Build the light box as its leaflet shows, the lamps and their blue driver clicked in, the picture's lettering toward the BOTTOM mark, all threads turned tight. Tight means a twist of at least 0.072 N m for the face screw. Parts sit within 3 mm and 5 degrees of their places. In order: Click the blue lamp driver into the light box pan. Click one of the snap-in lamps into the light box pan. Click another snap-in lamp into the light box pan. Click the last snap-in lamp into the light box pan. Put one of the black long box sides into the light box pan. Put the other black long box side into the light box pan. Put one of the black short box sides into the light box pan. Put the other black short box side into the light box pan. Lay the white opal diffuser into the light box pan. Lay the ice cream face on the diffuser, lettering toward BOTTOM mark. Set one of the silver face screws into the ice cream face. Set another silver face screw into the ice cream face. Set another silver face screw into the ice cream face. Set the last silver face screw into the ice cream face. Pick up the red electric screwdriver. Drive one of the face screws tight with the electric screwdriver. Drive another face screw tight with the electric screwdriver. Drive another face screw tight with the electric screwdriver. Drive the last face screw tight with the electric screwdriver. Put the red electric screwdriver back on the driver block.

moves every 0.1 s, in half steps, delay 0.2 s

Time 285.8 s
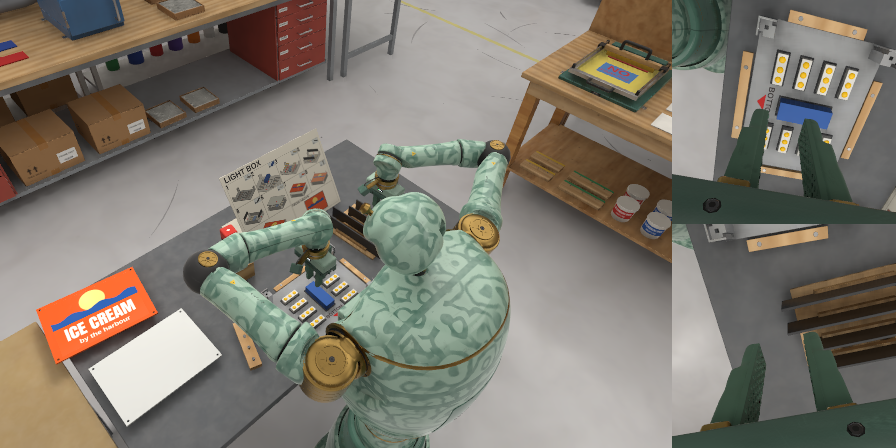C547 R548767510500600499427501569031e619707511 L497763443500600501430499571025e442698397

R483526518500538500500 L430470424
R484528520500538500500 L427484421
R484528520500538500500 L424492420
R484526520502538499500 L424496418
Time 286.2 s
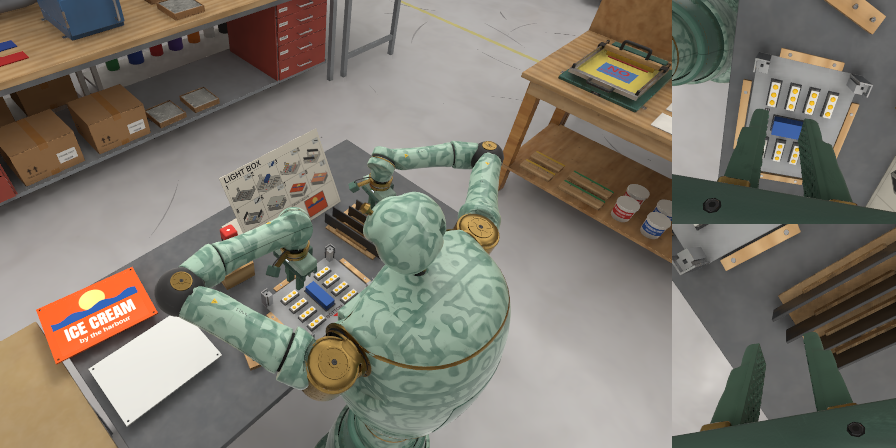C547 R544773514500600500449501586031e615709513 L484752430500600501430499571025e434691378

R484526520502538499500 L424500418
R483528518501538502500 L424500418
R486528520501538502500 L426500419
R486526520502538499500 L426500419496498501500
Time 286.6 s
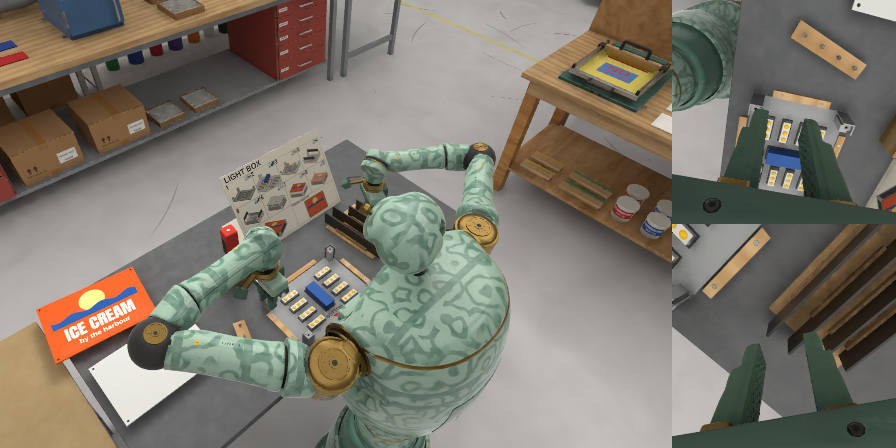C547 R541779519501600500476501597031e611712514 L468751414500600501430499572025e429695352

R484526520502538499500e480506505 L424500418
R484526520500538500500 L427500423
R484526520501538502500 L455500450
R484528520501538502500
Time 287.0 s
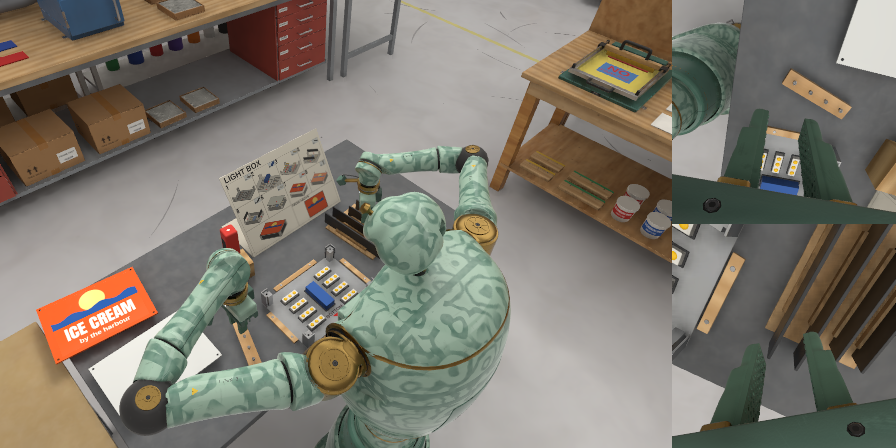C547 R537785523501600500504500600031e607715515 L452751397500600501430500571025e432702327

R484530522500538500500
R484528522500538500500
R483526518502538499500
R485526518502538499500
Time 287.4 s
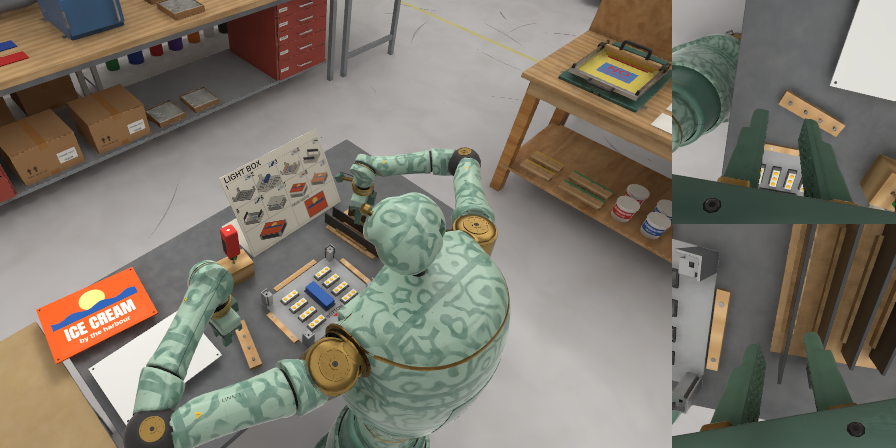C547 R534791528500600499532500595031e602718516 L447751391500600500430500571025e435704320

R486526520501538502500 L499500498
R486526520501536502500
R489516512500522500500
hold
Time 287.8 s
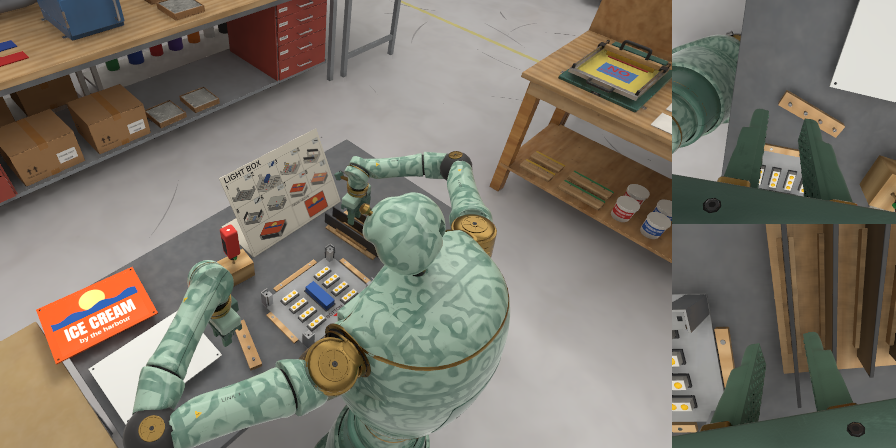C547 R530797532500600500557500582031e598722516 L447751391500600500430500571025e435704320

R500498500
hold
hold
hold
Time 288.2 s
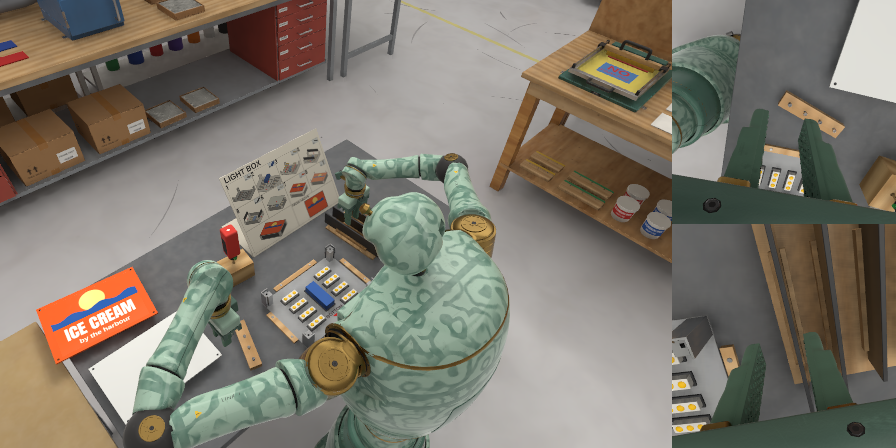C547 R529799533500600499565500576031e596723516 L446751391500600500430500571025e435704320

R506538500503500501500
R513576502
R513582500
R506562500
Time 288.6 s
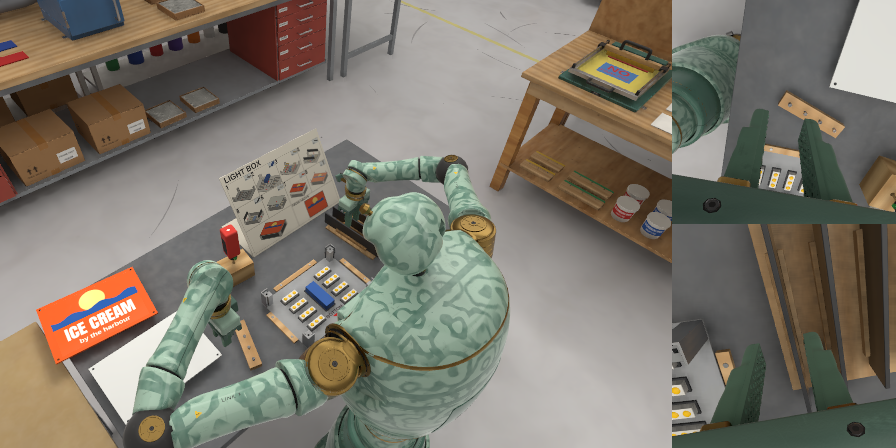C547 R530805533500600500565500576031e596725516 L446751391500600500430500571025e435704320

R502538499
R501520497
R500508500
hold
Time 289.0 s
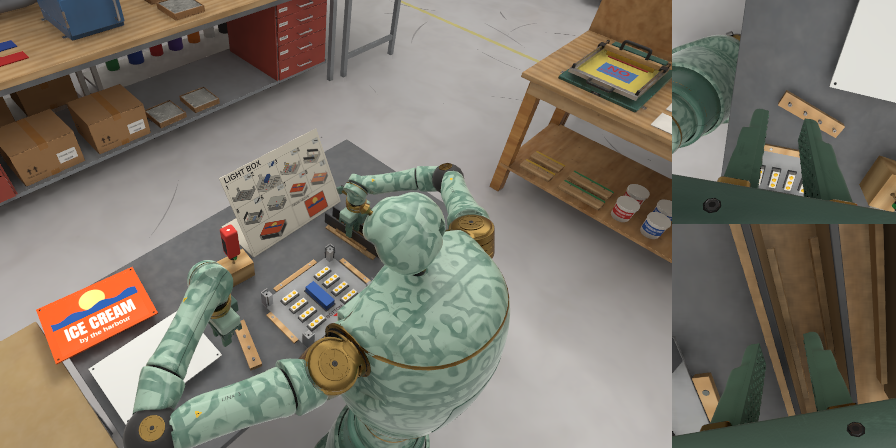C547 R531817534500600500565500576031e594732514 L446751391500600500430500571025e435704320

hold
hold
R502498499500500500469
hold
hold
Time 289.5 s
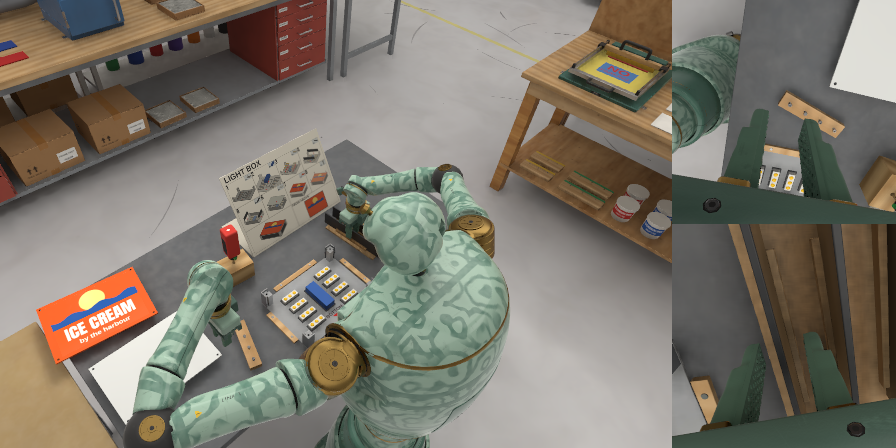C547 R531817534500600500565500576031e594732514 L446751391500600500430500571025e435704320

hold
hold
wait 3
R500460500500494500500
R499422498500488500500
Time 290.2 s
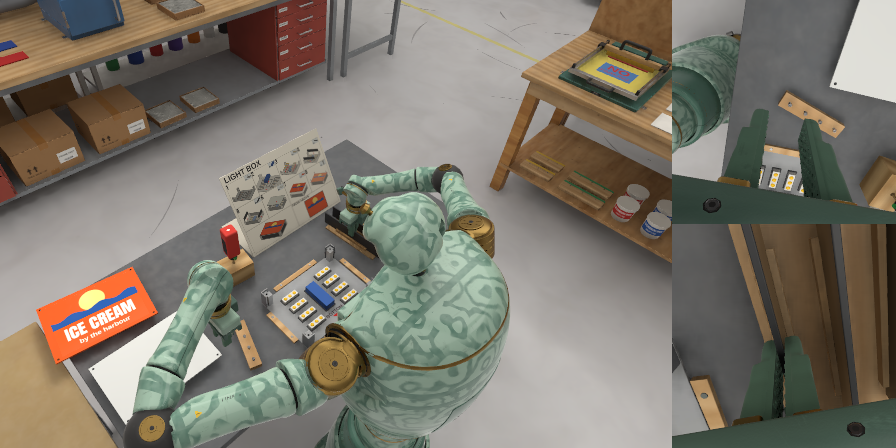C547 R531817534500600500565500576004e594732514 L446751391500600500430500571025e435704320

R499410498500476500500
R498424494500468500500
R487440486500464500500
R477456476499462498500
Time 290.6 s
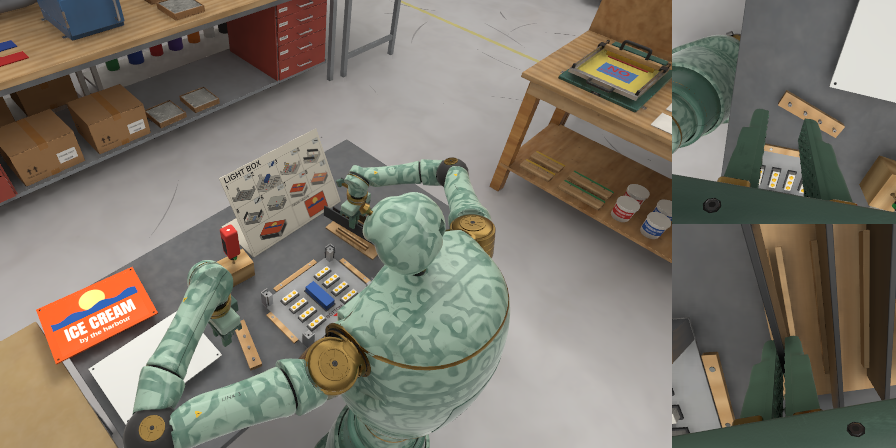C547 R531805534500600501558500582004e597726515 L446751391500600500430500571025e435704320

R468470469499462498500
R465480465500462500500
R461490460500462500500
R456494458500464500500
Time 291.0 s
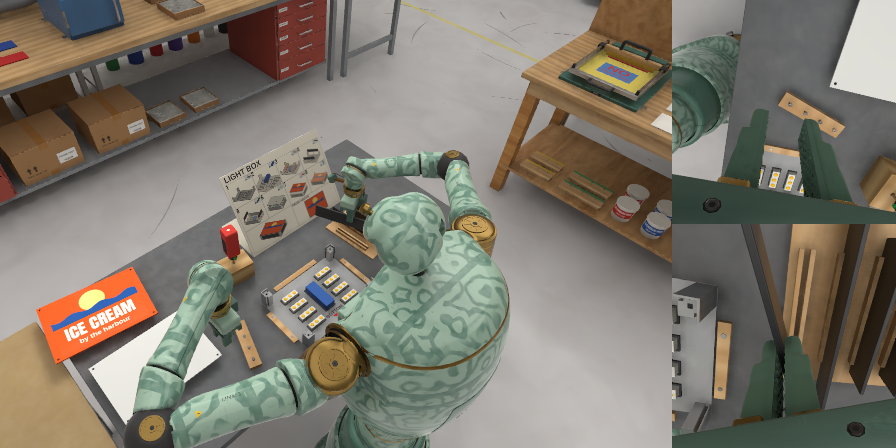C547 R527795529500600501533500594004e595721516 L446751391500600500430500571025e435704320

R453496455500464500500
R450498452500464500500
R449498450500462500500
R449498450498462501500
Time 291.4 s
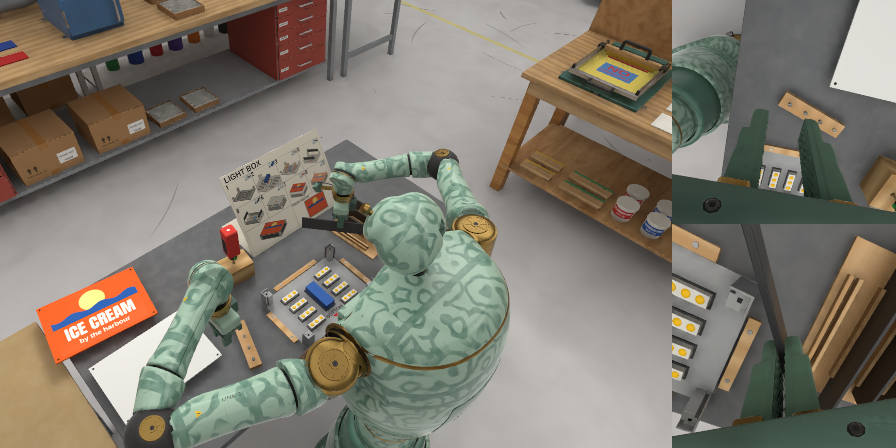C547 R517794521500600500506499600004e587720516 L446751391500600500430500571025e435704320

R452498451499464503500
R452498453501464502500
R450498452500462500500
R449498450500464500500
